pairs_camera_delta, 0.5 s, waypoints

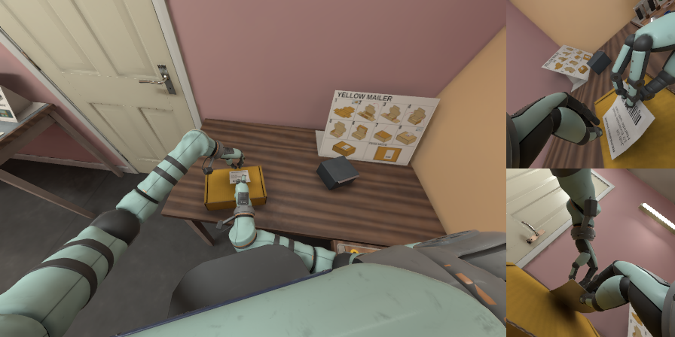R -48 49 621, -10 -33 94, 7 -94 -33, 0, tips 13 34 104, 19 41 105, 3 43 104. L -63 -9 665, 9 54 84, -92 38 -14, 3, tips 13 -31 104, 18 -47 106, 3 -47 105. Base. Head -14 52. Camera 1454, 1 -58 -81

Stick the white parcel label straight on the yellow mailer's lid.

R: position x=+1 y=+4 z=+2 rotation rx=-0.1 ry=+0.0 rz=-0.1 thumb thumb_x=+2 thumb_y=+13 thumb_z=-5 index index_x=-2 index_y=-8 index_z=-3 middle middle_x=+1 middle_y=-6 middle_z=-4 | L: position x=+4 y=+3 z=+0 rotation rx=-0.2 ry=-0.2 rz=+0.0 grip=+1 thumb thumb_x=+0 thumb_y=+0 thumb_z=+0 index index_x=+0 index_y=+0 index_z=+0 middle middle_x=+0 middle_y=+0 middle_z=+0 | base forward=+0 left=+0 turn_left=+0.0
